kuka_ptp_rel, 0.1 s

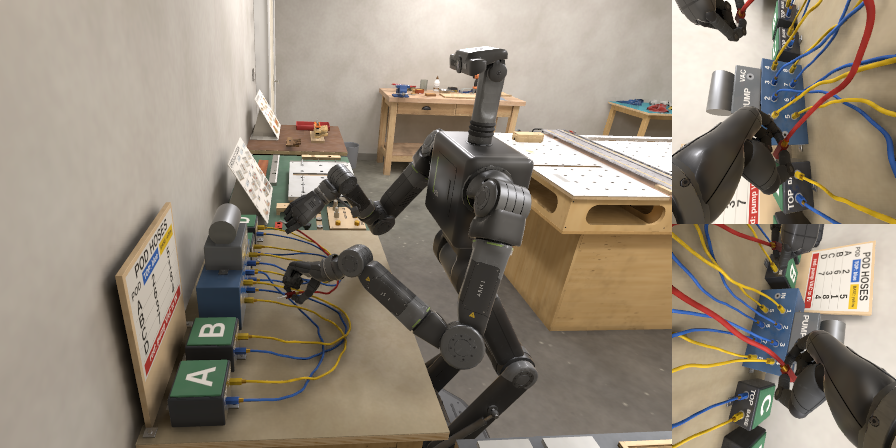R joints 28 13 -30 121 9 -89 -36, 488 -109 185, 55 -40 -73, 54 84 -5, 1, tips 16 36 105, 18 58 107, 6 45 63, -10 43 56, -22 42 51. L joints 15 26 -26 118 20 -60 -34, 490 146 112, 61 23 -76, -49 86 -13, 2, tips 17 -35 105, 18 -59 108, 6 -45 62, -10 -42 56, -22 -42 51. Torso joints 385. Base. Camera 483 1093 784, -10 -90 -43, -99 9 5

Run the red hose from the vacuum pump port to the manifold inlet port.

R: PTP_REL {A1 2.13, A2 0.65, A3 0.64, A4 -3.75, A5 7.30, A6 2.68, A7 -5.21}
R: GRIP(0.0)
L: PTP_REL {A1 3.42, A2 1.98, A3 -2.45, A4 -5.29, A5 11.66, A6 4.55, A7 -8.83}
L: GRIP(0.0)
